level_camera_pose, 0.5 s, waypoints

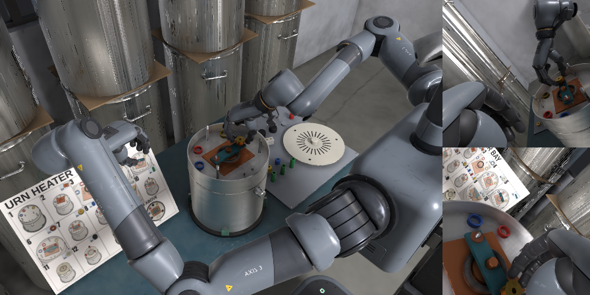R 56 723 766, 1 100 1, -94 1 33, 26, tips 16 24 124, 25 68 124, 6 67 125, -14 43 56. L -196 619 599, 18 94 30, -49 35 -80, 20, tips 17 -29 123, 25 -65 125, 6 -65 124, -14 -66 121. Base. Camera 991, 0 70 71, 100 0 0
R514681442501600501406501533026t500500500i500500500m500500500r500500500 L451655400518594530451535420020t500500500i500500500m500500500r500500500 B500500500

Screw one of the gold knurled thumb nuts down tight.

R513681441501600500409501459030t500499500i500502500m500503500r500498509 L451655399518594530451535420020t500501500
